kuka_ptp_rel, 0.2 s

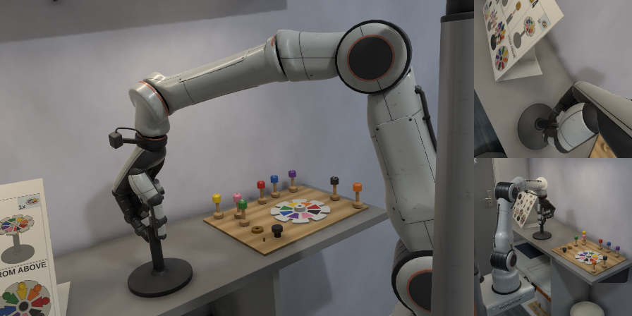R joints -32 8 94 -23 70 -9, 516 303 114, -29 -12 -95, 87 38 -31, 11, tips 23 43 176, 22 86 178, 9 64 89, -15 61 79, -31 60 72. Torso joints 375. Base. Camera -256 548 469, 82 -51 -26, -55 -83 -10

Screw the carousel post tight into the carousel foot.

PTP_REL {A1 -1.65, A2 -0.41, A3 0.52, A4 -7.54, A5 2.84, A6 21.06}
GRIP(0.0)
